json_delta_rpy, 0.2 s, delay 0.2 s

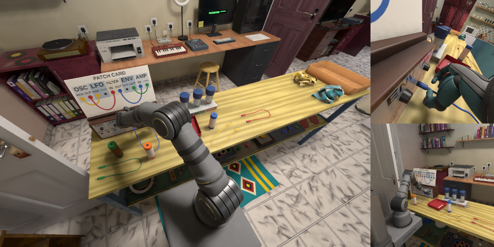R 558 123 59, 42 -2 -91, -4 -100 0, 9, tips 13 24 90, 15 54 91, 6 37 54. Base. Camera 11 131 669, 59 -24 -77, -37 -93 0

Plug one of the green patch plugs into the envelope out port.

{"arm": {"position": {"x": -0.4, "y": -0.3, "z": 0.4}, "grip": 0.12, "middle": {"middle_x": 0.0, "middle_y": -0.1, "middle_z": 2.3}}}
